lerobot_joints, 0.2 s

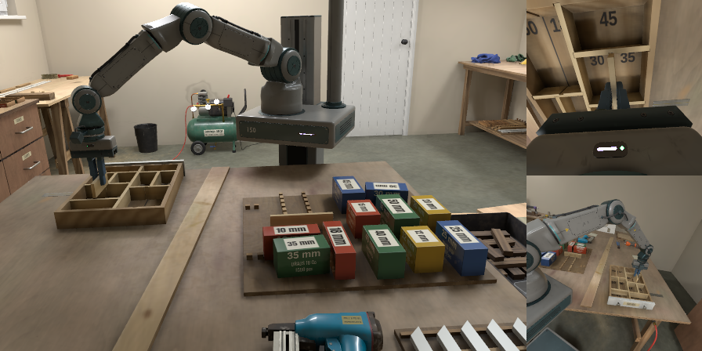R joints 21 63 -16 66 18 53 -66, 631 -316 77, 1 1 -100, 45 -89 0, 8. Torso joints 587. Base. Camera 1479 575 485, -86 -39 -34, -41 91 -3
{"j1.pos": 20.9, "j2.pos": 62.6, "j3.pos": -15.8, "j4.pos": 66.1, "j5.pos": 18.2, "j6.pos": 53.5, "j7.pos": -66.0, "grip.pos": 7, "t1.pos": 587.3, "forward.pos": 0.0, "left.pos": 0.0, "turn_left.pos": 0.0}

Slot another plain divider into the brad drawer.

{"j1.pos": 21.0, "j2.pos": 63.1, "j3.pos": -15.7, "j4.pos": 65.7, "j5.pos": 18.2, "j6.pos": 53.5, "j7.pos": -66.0, "grip.pos": 0, "t1.pos": 587.3, "forward.pos": 0.0, "left.pos": 0.0, "turn_left.pos": 0.0}
